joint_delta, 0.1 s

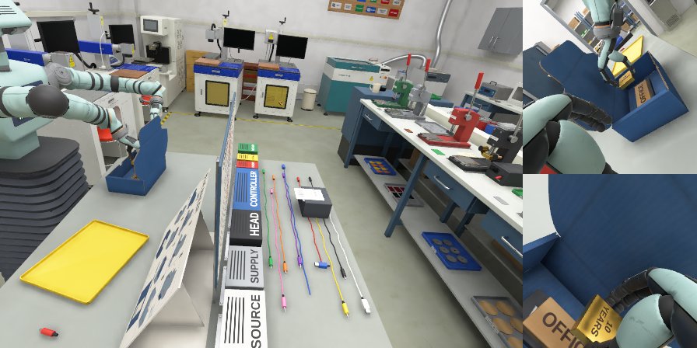R joints 103 33 -102 107 79 -84 137, 479 -8 947, 0 0 -100, 100 -8 0, 40, tips 11 14 105, 18 66 105, 4 67 106. L joints 40 70 -30 99 137 -72 -34, 474 247 999, 6 -25 -97, -25 93 -25, 76, tips 13 5 104, 18 -83 105, 4 -84 106. Torso joints 275. Base. Camera 921 -1039 1538, 7 86 -51, 99 -2 11

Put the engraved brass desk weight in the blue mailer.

R492495497495490502502485t501521496i499487498m500492499 L500500500500500500500501t500500500i500500500m500500500 B500500500
